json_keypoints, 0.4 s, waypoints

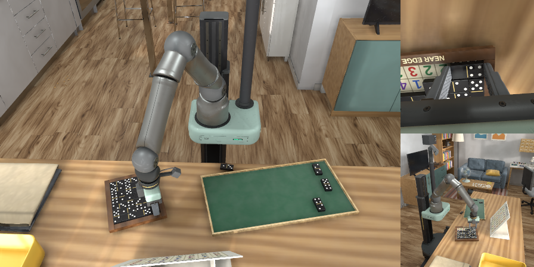R 545 -178 33, 0 0 -100, 94 35 0, 50. Base. Camera 1161 41 912, -75 -7 -66, -7 100 -3
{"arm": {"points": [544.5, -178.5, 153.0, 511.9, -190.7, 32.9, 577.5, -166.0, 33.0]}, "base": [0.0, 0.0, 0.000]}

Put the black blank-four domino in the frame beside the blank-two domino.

{"arm": {"points": [545.3, -177.5, 152.9, 508.1, -191.6, 32.8, 583.1, -163.2, 33.1]}}
